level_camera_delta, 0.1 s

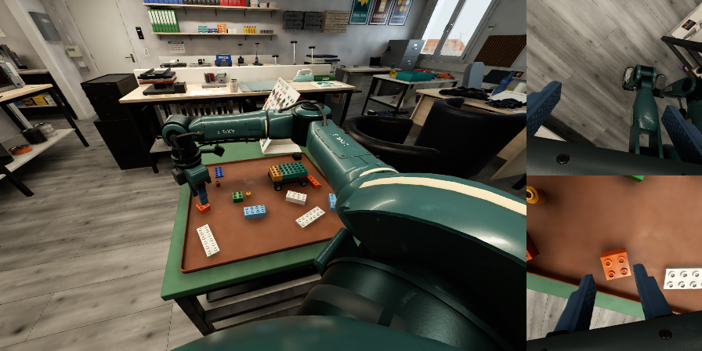R -191 373 388, 1 100 0, 71 0 -71, 42. L -407 270 -142, 0 100 1, 71 0 70, 110. Base. Head -44 37. Camera 1293, 0 60 80, 100 0 0

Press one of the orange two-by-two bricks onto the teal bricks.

R501508500 L500500500
